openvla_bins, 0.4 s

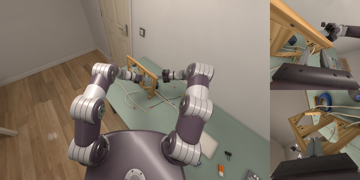R 165 -110 816, -85 -2 53, 30 80 51, 5. L 107 -84 784, 92 12 38, 35 21 -91, 36. Base. Head 0 54. Camera 825, 0 -59 -81

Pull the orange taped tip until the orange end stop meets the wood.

172 132 134 99 143 153 0 96 127 112 133 130 137 98 128 128 128 128 128
